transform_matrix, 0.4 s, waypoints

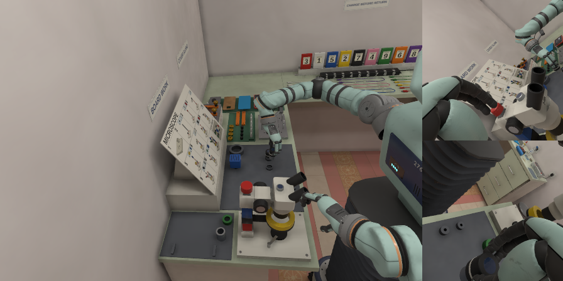R 406 -322 942, 8 -3 -100, -21 98 -5, 24, tips 13 21 104, 18 57 105, 3 57 105. L 419 133 1125, 20 -43 -88, -36 81 -47, 54, tips 12 -6 105, 17 -73 105, 3 -73 105. Base. Camera 623 505 1681, 3 -79 -62, -99 5 -12
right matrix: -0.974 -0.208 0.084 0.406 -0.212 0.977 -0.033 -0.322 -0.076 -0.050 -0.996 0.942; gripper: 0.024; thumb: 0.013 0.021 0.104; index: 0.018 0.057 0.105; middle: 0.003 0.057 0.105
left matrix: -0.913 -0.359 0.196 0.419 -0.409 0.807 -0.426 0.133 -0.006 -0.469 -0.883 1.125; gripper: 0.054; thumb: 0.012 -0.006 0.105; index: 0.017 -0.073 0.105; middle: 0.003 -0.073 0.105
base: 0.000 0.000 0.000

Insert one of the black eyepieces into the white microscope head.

right matrix: -0.943 -0.251 0.218 0.397 -0.271 0.960 -0.067 -0.268 -0.192 -0.122 -0.974 1.021; gripper: 0.010; thumb: 0.014 0.036 0.100; index: 0.017 0.046 0.102; middle: 0.004 0.052 0.103
left matrix: -0.913 -0.359 0.196 0.420 -0.409 0.807 -0.427 0.133 -0.005 -0.470 -0.883 1.125; thumb: 0.013 -0.006 0.105; middle: 0.003 -0.072 0.105
